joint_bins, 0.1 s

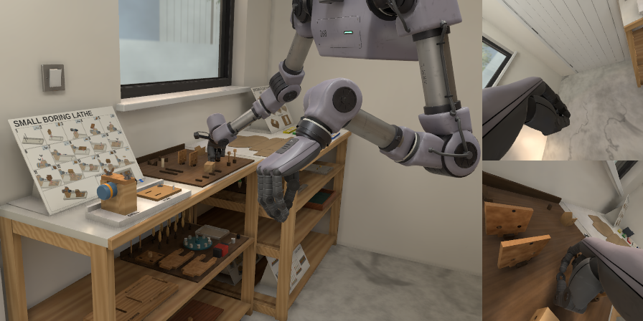R joints -13 41 53 6 -51 105, 196 -741 6, 0 0 -100, -24 -97 0, 6, tips 15 30 109, 22 59 110, 5 44 67, -11 40 60, -27 38 54. L joints -20 10 135 0 -80 0, 345 321 213, -3 16 -99, -100 5 4, 0, tips 14 -41 124, 21 -51 125, 5 -50 125, -11 -51 122, -29 -52 109. Torso joints 787. Base. Camera 645 990 493, -31 -92 -25, -95 31 4

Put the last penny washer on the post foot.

125 130 133 130 126 129 0 128 128 128 128 128 128 128 128 127 128 129 128 128 128 127 128 128 128 128 128 128 1 128 128 128 128 128 128 128 128 128 128 128 128 128 128 128 128 128 128 128
